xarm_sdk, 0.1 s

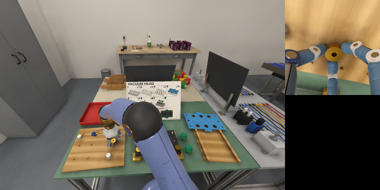R 425 310 28, 0 1 -100, 98 -19 0, 27, tips 0 -20 147, 22 13 148, -16 10 147. Base. Head -3 36. Camera 28 147 664, 81 -4 -58, -5 -100 0
arm.set_servo_cartesian([424.7, 309.8, 28.3, 179.9, -0.4, 78.9])
arm.set_gripper_position(161)
arm.move_thumb(0.0, -20.3, 146.9)
arm.move_index(21.8, 12.6, 147.5)
arm.move_middle(-16.1, 10.1, 146.7)
base.move(0.0, 0.0, 0.0)
head.move(-2.9, 35.7)

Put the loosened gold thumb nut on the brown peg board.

arm.set_servo_cartesian([424.8, 309.9, 32.5, 179.9, -0.4, 78.9])
arm.set_gripper_position(204)
arm.move_thumb(0.0, -25.8, 145.9)
arm.move_index(25.8, 15.0, 146.5)
arm.move_middle(-21.1, 13.1, 145.7)
